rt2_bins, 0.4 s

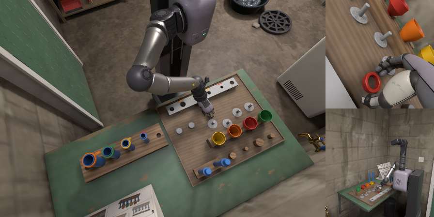R 397 -102 24, 0 0 -100, 99 17 0, 48, tips 13 9 105, 20 70 105, 5 70 105, -8 34 56. Base. Camera 570 -426 869, -33 15 -93, 49 87 -3

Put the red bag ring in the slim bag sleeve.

0 128 128 128 128 128 128 130 128 132 128 128 124 128 128 124 128 128 128 128 128 128 128
